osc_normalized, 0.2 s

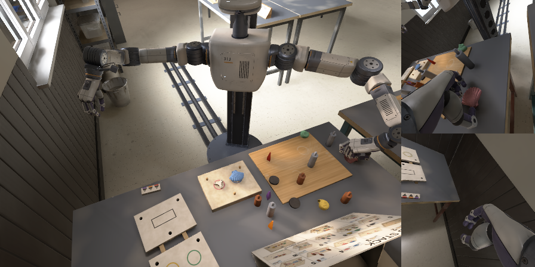R 540 -530 278, 0 0 -100, 98 -21 0, 18, tips 15 30 124, 24 63 125, 7 64 125, -10 41 66, -22 39 60. L 383 554 13, 0 0 -100, 25 97 0, 35, tips 15 -12 111, 15 -81 112, 6 -43 74, -10 -40 66, -21 -39 60. Base. Camera 1164 117 878, -67 -22 -71, -24 97 -8

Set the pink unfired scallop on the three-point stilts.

[0.000, 0.000, 0.000, 0.000, 0.000, 0.000, 0.62, 0.000, 0.000, 0.000, 0.000, 0.000, 0.000, 0.000, 0.000, 0.000, 0.000, 0.000, 0.000, 0.000, 0.000, 0.000, -0.001, -0.005, -0.053, 0.000, 0.000, 0.000, 0.27, 0.000, 0.000, 0.000, 0.000, 0.000, 0.000, 0.000, 0.000, 0.000, 0.000, 0.000, 0.000, 0.000, 0.000, 0.000, 0.000, 0.000, 0.000]
